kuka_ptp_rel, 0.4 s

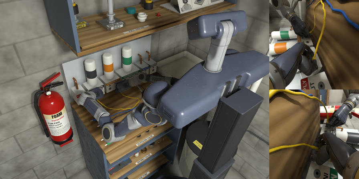R joints 0 45 -41 41 67 -30 -109, 684 33 42, 73 3 -68, -4 100 0, 2, tips 17 34 106, 18 57 109, 6 45 62, -10 43 56, -22 42 51. L joints 32 44 -39 49 78 -55 -130, 681 220 72, 73 -1 -69, 2 100 0, 3, tips 16 -34 106, 18 -57 108, 6 -46 62, -10 -44 56, -22 -42 51. Torso joints 717. Base. Camera -330 622 1040, 62 -45 -65, -58 -82 1

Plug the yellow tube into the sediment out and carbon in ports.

R: PTP_REL {A1 0.14, A2 0.21, A3 -0.07, A4 0.38, A5 -0.52, A6 -0.35, A7 0.74}
R: GRIP(0.0)
L: GRIP(0.0)
